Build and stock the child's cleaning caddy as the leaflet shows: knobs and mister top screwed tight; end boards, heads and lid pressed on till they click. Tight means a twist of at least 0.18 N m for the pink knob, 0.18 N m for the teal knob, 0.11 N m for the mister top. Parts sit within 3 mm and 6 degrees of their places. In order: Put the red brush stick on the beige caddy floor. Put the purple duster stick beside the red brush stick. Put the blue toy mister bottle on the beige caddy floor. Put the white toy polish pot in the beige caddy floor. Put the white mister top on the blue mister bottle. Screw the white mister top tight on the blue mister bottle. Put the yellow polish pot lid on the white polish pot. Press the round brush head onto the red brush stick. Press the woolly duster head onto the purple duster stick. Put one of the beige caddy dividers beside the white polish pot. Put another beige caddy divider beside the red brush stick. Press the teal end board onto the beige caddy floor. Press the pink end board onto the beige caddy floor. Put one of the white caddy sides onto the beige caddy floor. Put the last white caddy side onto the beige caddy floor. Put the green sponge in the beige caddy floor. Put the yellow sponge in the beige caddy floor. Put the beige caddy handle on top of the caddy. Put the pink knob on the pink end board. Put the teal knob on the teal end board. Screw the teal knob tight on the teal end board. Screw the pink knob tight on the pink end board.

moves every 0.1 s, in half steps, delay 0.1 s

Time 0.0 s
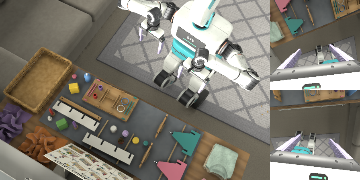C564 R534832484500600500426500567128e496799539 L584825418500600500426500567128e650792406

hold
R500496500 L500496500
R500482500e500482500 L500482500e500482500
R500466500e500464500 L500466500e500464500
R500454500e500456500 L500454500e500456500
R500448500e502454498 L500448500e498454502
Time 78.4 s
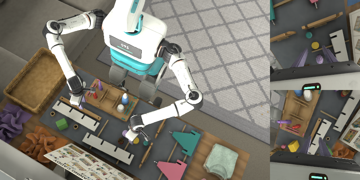C564 R433863400500600501479501402034e404779468 L513886359500600500441500419066e582800382

R455524483 L501514496500484500500
R481526492
R496520499
hold
hold
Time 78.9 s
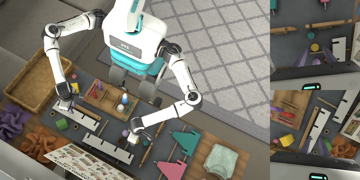C564 R421869397500600501479501402034e401784467 L513889358500600500454500411066e582801382

hold
hold
L500514500
L502526500
L502528500500502500500
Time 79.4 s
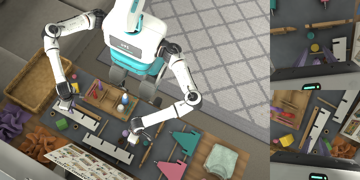C564 R421869397500600500479500402034e401783467 L513891358500600500454500411066e581802382

L500522500
L500512500
hold
hold
L500500500500500500461
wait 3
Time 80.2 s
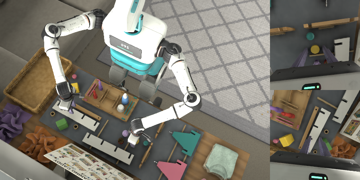C564 R421869397500600500479500402034e401783467 L513895358500600500453500412066e581804382

hold
hold
hold
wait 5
L497468503
L496434509500504500500
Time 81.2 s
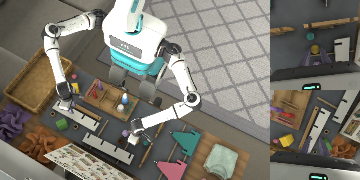C564 R421869397500600500479500402034e401783467 L513894358500600500453500412038e581804382

L488418526500516500500
L477420548500530500500
L464438576500546498500e483462502
L453458598500560498500e470470497
L451482608500566498500e461484493
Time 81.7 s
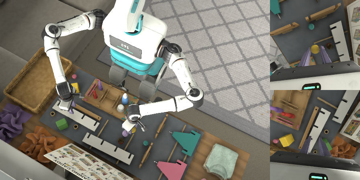C564 R421869397500600500479500402034e401784467 L507875372500600499430499429038e581795383

L448502611502566500500e451492491
L446518611502566500500
L449526605502564500500
L460528585502552500500
L471524563502538500500
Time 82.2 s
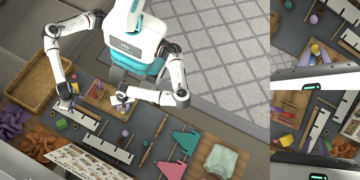C564 R421869397500600500479500402034e402783467 L493877401500600499401500483038e565793381

L484514533502520500500
L494504509
hold
hold
hold
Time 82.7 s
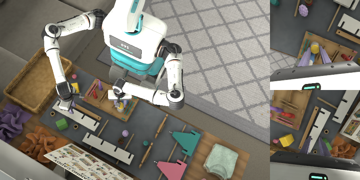C564 R421869397500600500479500402034e402783467 L490880408500600500400500496038e558795380

L502512498
L502524498500500502500
L502524498
L502518498
L500514500
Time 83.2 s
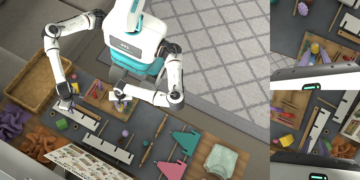C564 R421869397500600500479500402034e401783467 L491884407499600500400499496038e558797380

L500520500
hold
hold
L500516500
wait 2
L500508500
L500502500500500500516e498492502
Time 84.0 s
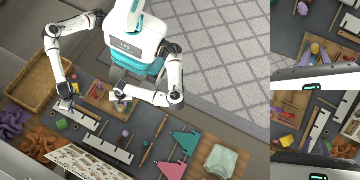C564 R421869397499600500479500402034e401783467 L490884407499600500400499496038e558798380

hold
L500502500
hold
L500500500
hold
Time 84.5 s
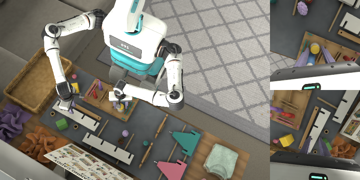C564 R421869397500600500479500402034e401783467 L491885407499600500400499496054e558797380

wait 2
R481502522 L502470472500508500488
R458500548 L503442441500516500500
R443500569 L503442415500526500500
R432502583 L504458394500532498500
R427500586 L507484381500536498500
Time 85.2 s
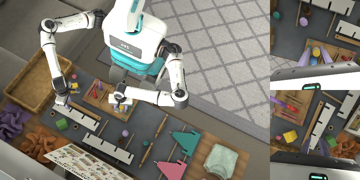C564 R413869406499600500478500402034e395782477 L491875396499600500400499508042e564794381

R429500586 L508506377500538500500
R432500583e463520592 L507528381498534500500
R435500579e468530587 L506542393498530500500
R446502566e480522569 L503542423498524500500
R461502544 L501534451496516501500
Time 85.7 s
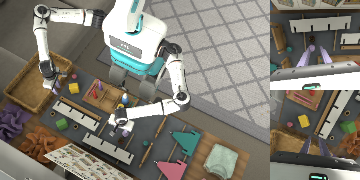C564 R394869430500600499479499402034e383787503 L493878364500600502408499540042e565800380

R480500524 L501522476496508501500
hold
hold
hold
hold
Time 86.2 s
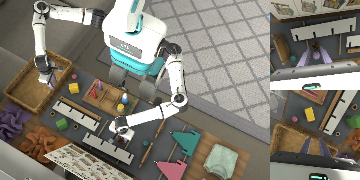C564 R389869436500600500479500402034e382788510 L493882357499600500411499546042e564803379

L493510496
L487524493
L491538496500500498500e482508500
L498544500e486510499
L500540500e496516499
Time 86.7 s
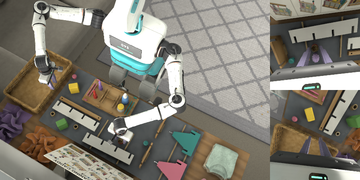C564 R389869436500600500479500402034e382788510 L491886356500600500411500546042e561804379

L500530500e496514499
L500516500e498508500
Le500502500
L500500500
L500502500500500500478
